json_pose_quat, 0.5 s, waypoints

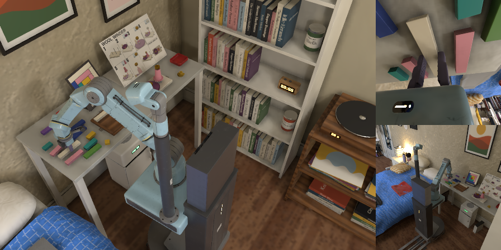R 573 159 26, 0 0 -100, -100 7 0, 24. Base. Camera -537 758 1393, 37 -57 -73, -84 -54 -1
{"arm": {"position": [0.573, 0.159, 0.026], "rotation": [0.002, 0.683, -0.731, 0.000], "gripper": 0.024}, "base": [0.000, 0.000, 0.000]}

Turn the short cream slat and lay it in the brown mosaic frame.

{"arm": {"position": [0.564, 0.092, 0.065], "rotation": [0.001, 0.566, -0.825, 0.001], "gripper": 0.000}}
